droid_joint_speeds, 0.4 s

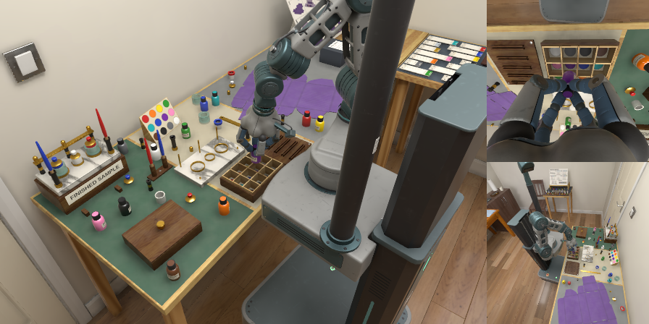R joints 75 -130 3 140 14 31 -2, 316 20 878, 21 -5 -98, 64 76 10, 15, tips 0 -16 157, 17 0 156, 0 18 157, -18 0 156. Torso joints 569. Base. Camera -266 662 1595, 53 -53 -67, -73 -68 -3

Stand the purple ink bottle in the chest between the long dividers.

[-0.04, 0.03, 0.27, 0.07, -0.04, -0.32, 0.10, 1.00, 0.000, -0.002, 0.003, 0.000, 0.000, 0.000, 0.000, 0.000, 0.000, 0.000, 0.000, 0.000, 0.000, 0.000, 0.000, 0.000]
